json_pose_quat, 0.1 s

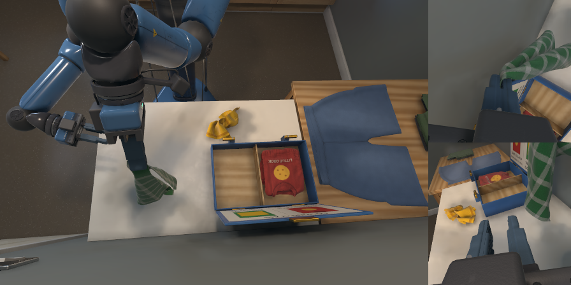R 498 -221 273, 20 95 -24, 98 -20 0, 22. L 655 -39 557, 60 1 -80, -79 -13 -60, 2. Base. Camera 751 64 947, -31 9 -95, 6 100 7
{"right": {"position": [0.498, -0.221, 0.273], "rotation": [0.390, -0.612, -0.497, -0.476], "gripper": 0.022}, "left": {"position": [0.655, -0.039, 0.557], "rotation": [0.212, -0.713, 0.625, -0.236], "gripper": 0.002}, "base": [0.000, 0.000, 0.000]}

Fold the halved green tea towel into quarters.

{"right": {"rotation": [0.391, -0.611, -0.497, -0.476]}, "left": {"position": [0.668, -0.041, 0.550], "rotation": [0.191, -0.750, 0.592, -0.225], "gripper": 0.000}}
